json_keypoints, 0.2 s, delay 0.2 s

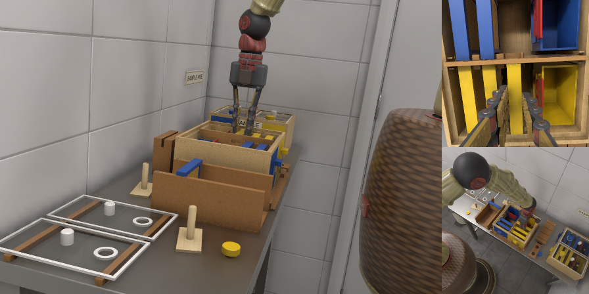R 481 -338 128, 0 0 -100, 99 -11 0, 19. Base. Camera 384 802 349, 13 -96 -24, -98 -15 11
{"arm": {"points": [481.0, -337.4, 247.7, 461.5, -335.6, 127.7, 500.6, -339.9, 127.7]}, "base": [0.0, 0.0, 0.000]}

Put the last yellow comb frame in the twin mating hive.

{"arm": {"points": [480.8, -338.8, 239.3, 464.7, -337.2, 119.3, 496.9, -340.8, 119.3]}}
